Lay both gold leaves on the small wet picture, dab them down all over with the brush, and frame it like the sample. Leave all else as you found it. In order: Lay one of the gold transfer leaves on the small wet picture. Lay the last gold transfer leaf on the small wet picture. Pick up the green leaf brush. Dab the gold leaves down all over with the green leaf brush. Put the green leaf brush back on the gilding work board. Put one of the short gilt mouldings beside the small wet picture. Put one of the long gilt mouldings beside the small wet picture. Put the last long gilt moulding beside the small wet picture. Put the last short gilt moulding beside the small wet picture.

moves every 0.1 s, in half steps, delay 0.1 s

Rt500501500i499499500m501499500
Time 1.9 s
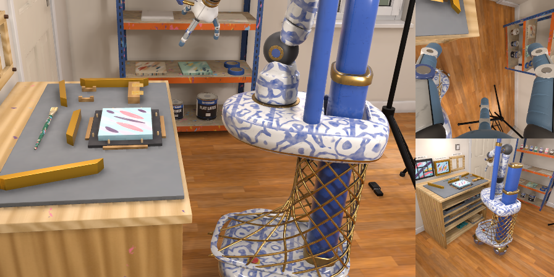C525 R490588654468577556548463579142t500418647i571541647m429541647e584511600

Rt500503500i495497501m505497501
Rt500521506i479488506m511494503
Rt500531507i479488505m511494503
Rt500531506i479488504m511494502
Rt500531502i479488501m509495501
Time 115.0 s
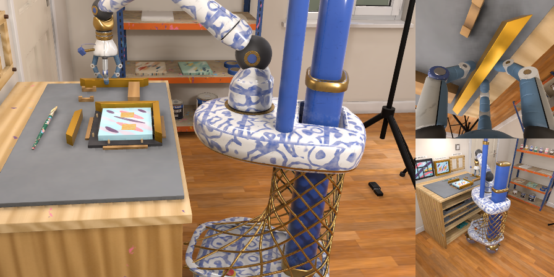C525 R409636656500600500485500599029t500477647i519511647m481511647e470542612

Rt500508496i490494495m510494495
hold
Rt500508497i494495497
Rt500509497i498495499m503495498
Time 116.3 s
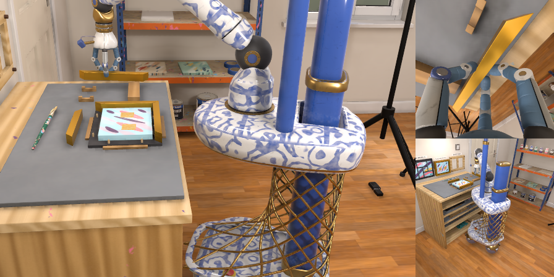C525 R409626654499600500483500599019t500477646i513509643m488509644e473537610

R506468415498464498500i496496498m504496497
R506480395498456498500
R505486393498454498500
R507486393498452498500
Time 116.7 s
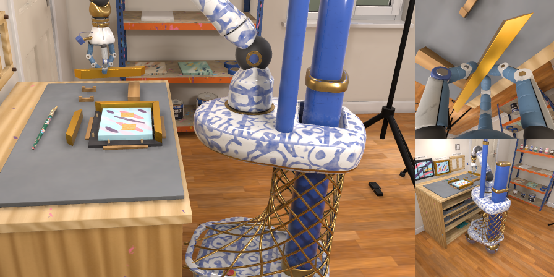C525 R411621634500600499454501589018t500478646i511509643m489509643e479529601

R507488391498452496500
R505490391498452496500
R505492391498452498500
R505494389498452498500
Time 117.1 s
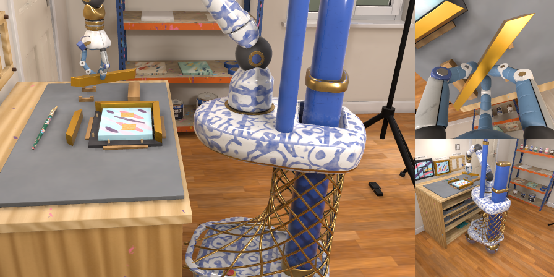C525 R413619610502600498425503566018t500478646i511509643m489509643e485525594

R507498389500454496500
R505502389500452496500
R505504391498452498500
R507506391498452498500
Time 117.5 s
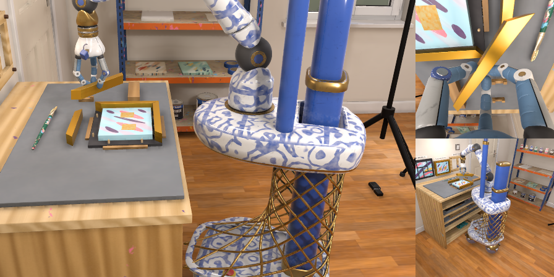C525 R414619586504600499406504535018t500478646i511509643m489509643e486524587

R507508391498454498500
R505510389498454496500e494514458
R506512395500454496500
R505520409500460498500
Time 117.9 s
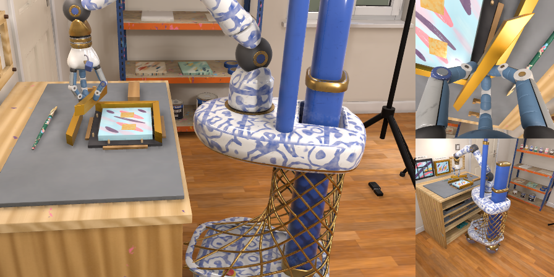C525 R416621563507600500400507501018t500478646i511509643m489509643e485527579

R505528431500470500500
R502534460500482500500
R500532484
R500520496498498500500
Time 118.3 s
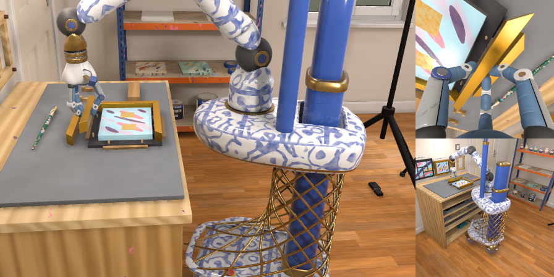C525 R417628553507600501401507486018t500478646i511509643m489509643e483530574

hold
hold
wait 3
R502498502
hold
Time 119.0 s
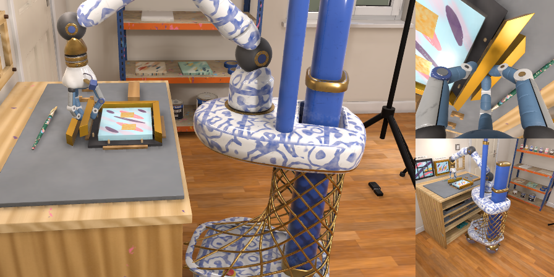C525 R417629553507600500401507485018t500478646i511509643m489509643e482530574

hold
hold
R510504503508500501500
R521508506514500501500
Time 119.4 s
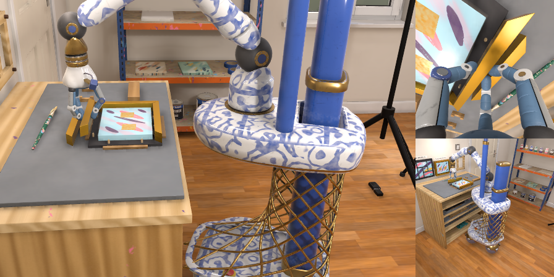C525 R418629553506600503401507485018t500478646i511509643m489509643e483530574

R520506504510500501500
R512506503
R506506501
R504510500
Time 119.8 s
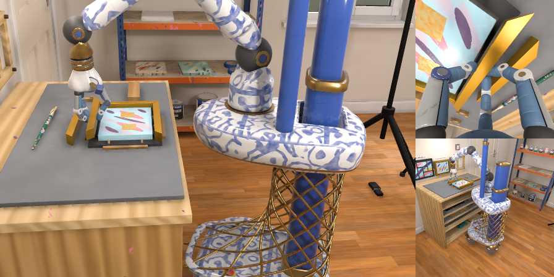C525 R421631554506600507401507486018t500478646i511509643m489509643e485529572

R502512500
R500512500
R500508500
hold
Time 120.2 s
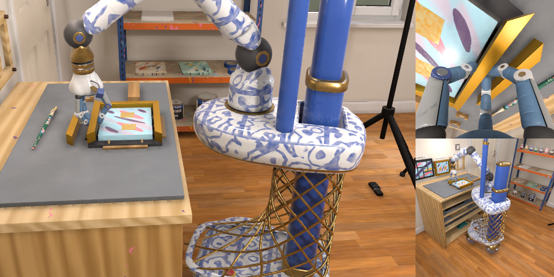C525 R421633554506600507401507486018t500478646i511509643m489509643e484530572

hold
hold
Rt500504498i499498499m501498499
R500496500t500501500i499500500m501500500
R500494500t500499500i501500500m499500500
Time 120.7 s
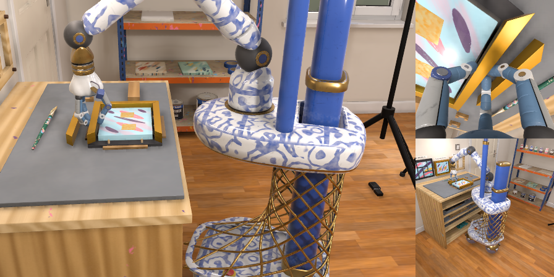C525 R421633554506600507401507486018t500477646i511510643m489510643e484530572

R500490500t500498500i502501500m498501500
R500480500t500498500i503501500m497501500
R496470502498500502500t500498499i503501500m497501500
R478466504493500509500t500492500i511505502m489505502
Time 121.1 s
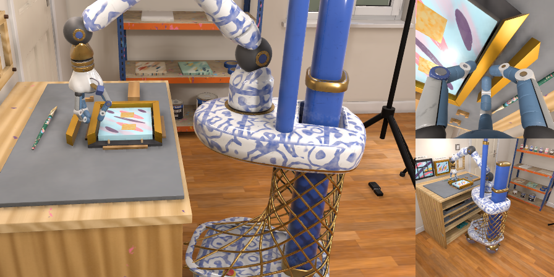C525 R421629554505600507401506486023t500475646i513511643m487511643e485528573

R459468508487502515500t500487500i517507503m483508503
R441488510491504511500t500487501i518508503m481508503
R435508513496504502500i514506502
R450522507498502498500t500496500
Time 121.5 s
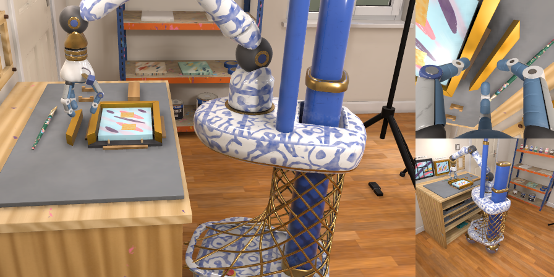C525 R409627556499600501401499488057t500461647i530518646m469519646e481531575

R478524502500500498500m496501500
R494516501m498501500
hold
hold
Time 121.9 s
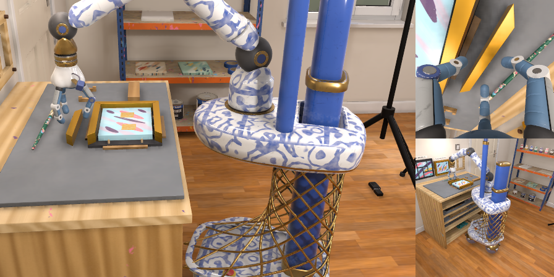C525 R406630556500600501401500488063t500460647i534520647m466520647e478535575

hold
R502512500498502500500t500503500i498498500m502499500
R502524500t500509500i493495500m507496500
R500528500t500512500i490494500m510494500
